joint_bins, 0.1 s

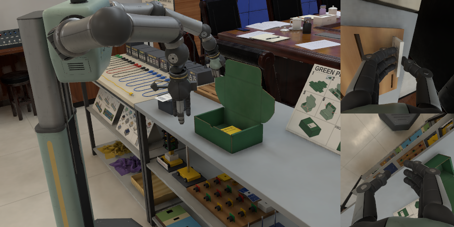R joints 115 57 -117 129 -67 10 71, 417 -215 212, 0 18 -98, 0 98 18, 28, tips 0 -24 145, 23 23 146, 0 22 147, -23 22 146. L joints 87 59 -122 54 -40 4 -51, 623 666 62, 34 23 -91, 76 51 41, 7, tips 0 14 145, 23 -11 147, 0 -11 147, -23 -11 147. Torso joints 785. Base. Camera 484 -1455 738, -8 92 -38, 100 6 -7

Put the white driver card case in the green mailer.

128 128 128 128 128 128 128 56 128 128 128 128 128 128 128 128 128 128 128 128 130 130 128 131 127 126 128 0 128 128 128 128 128 128 128 129 128 128 128 128 128 128 128 128
